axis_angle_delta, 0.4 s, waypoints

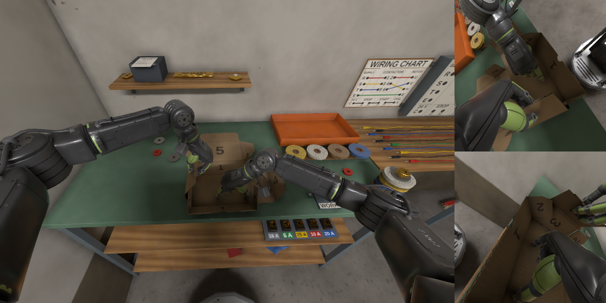R 458 -37 14, 0 1 -100, 7 100 1, 66, tips 17 -9 123, 15 99 125, 6 44 75, -10 40 66, -21 39 60. L 497 91 126, -3 42 -91, -9 90 42, 0, tips 15 -38 124, 24 -52 125, 5 -53 126, -10 -43 56, -22 -42 51. Base. Camera 103 -5 594, 72 -3 -69, -5 -100 0

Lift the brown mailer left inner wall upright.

right position: -0.4 -0.3 -1.7; rotation: -0.92 0.36 0.15 2.3; gripper: 5.1; thumb: 0.1 0.2 0.1; index: 0.3 -0.8 0.2; middle: 0.0 0.0 0.0; ring: 0.0 0.0 0.0; little: 0.1 0.0 0.0
left position: 0.0 5.3 0.4; rotation: -1.00 -0.08 0.00 14.4; gripper: 3.7; thumb: 0.0 2.1 0.0; index: 0.0 -1.9 0.0; middle: -0.1 -2.0 0.0; ring: 0.0 0.1 0.4; little: 0.1 0.1 0.3
base: 0.0 0.0 0.0
